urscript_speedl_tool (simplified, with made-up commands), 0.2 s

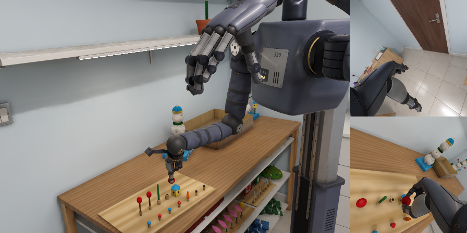R -47 616 1077, -1 100 0, -14 0 99, 13, tips 15 26 124, 15 65 126, 6 44 67, -10 41 60, -21 40 54. L 79 91 462, 0 100 0, 95 0 32, 96, tips 15 12 123, 21 -106 124, 4 -106 125, -13 -107 122, -28 -104 102. Camera 1489, -1 30 95, 100 5 0

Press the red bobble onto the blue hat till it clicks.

right: speedl(in_tool([-0.035, 0.150, -0.165, 0.02, -0.02, -0.36]), a=5)
right: rq_move(226)
right: set_thumb([0.000, -0.007, 0.000])
right: set_index([0.000, 0.008, 0.001])
right: set_middle([0.000, -0.002, 0.010])
right: set_ring([0.001, -0.003, 0.014])
right: set_little([0.000, 0.000, 0.005])
left: speedl(in_tool([0.000, 0.000, 0.000, 0.00, 0.00, 0.00]), a=5)
left: rq_move(0)
left: set_thumb([0.000, 0.000, 0.000])
left: set_index([0.000, 0.000, 0.000])
left: set_middle([0.000, 0.000, 0.000])
left: set_ring([0.000, 0.000, 0.000])
left: set_little([0.000, 0.000, 0.000])
